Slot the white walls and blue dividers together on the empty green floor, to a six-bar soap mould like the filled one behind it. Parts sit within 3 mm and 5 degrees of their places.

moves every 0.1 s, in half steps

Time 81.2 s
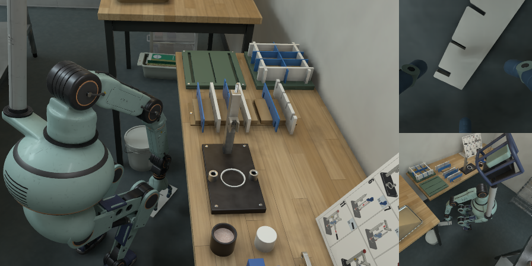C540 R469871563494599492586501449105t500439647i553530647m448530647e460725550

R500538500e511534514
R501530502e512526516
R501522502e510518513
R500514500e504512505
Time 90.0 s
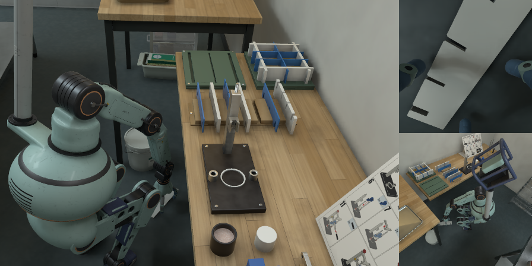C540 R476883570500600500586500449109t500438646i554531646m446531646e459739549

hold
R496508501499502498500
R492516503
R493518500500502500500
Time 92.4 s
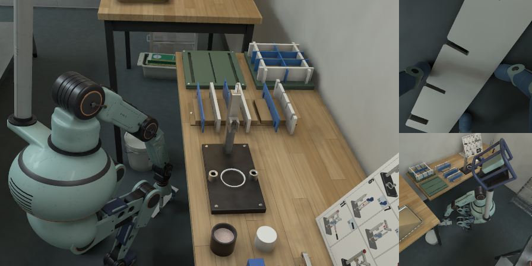C540 R475887571501600500585499448087t500444646i542524647m456525647e455744545

Rt500512500i487493498m513493499
Rt500515499i483490496m517490497
Ri488491497m516490497
Rt500518498i490489497m511489497
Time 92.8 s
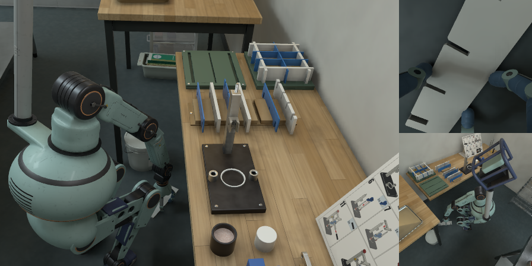C540 R475887571500600500585500448072t500447647i531522645m468523645e455744545

Rt500517498i490490497m510490497
R500502500m509491498
hold
hold
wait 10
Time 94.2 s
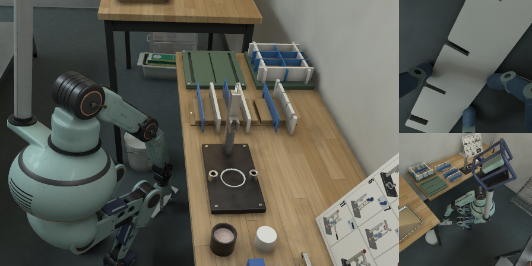C540 R475887571500600500585500448068t500447646i528522645m471523645e455744545

R500498500
R500494500
R500490500
R500484500
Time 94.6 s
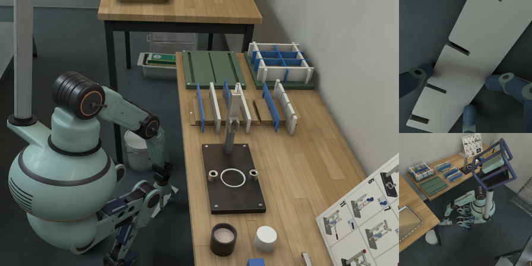C540 R475885571500600500585500448064t500448646i525522644m474522645e457742547

R500476500
R500474500
R500480500
Ri497490499m502491499
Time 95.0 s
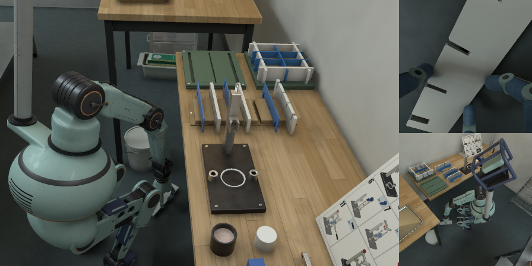C540 R475881571500600500585500448064t500448646i525522644m474522645e460735551

hold
hold
R500514500
R500528500
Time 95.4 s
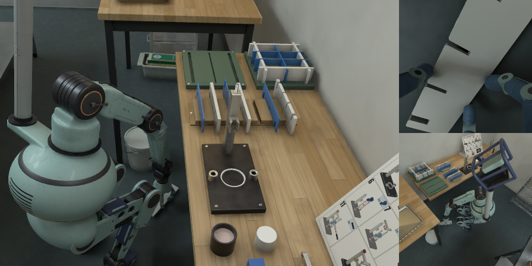C540 R475883571500600500585500448063t500448646i525522645m474522645e460737550

R500528500501500502500
R501520502
R501514502i498489497
R500510500
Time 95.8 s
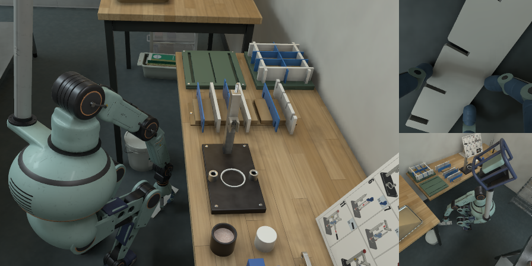C540 R475887571500600500585500448063t500447646i524521644m475521644e456743545

R499510498
R499512498i500489499m500492499
hold
hold
hold
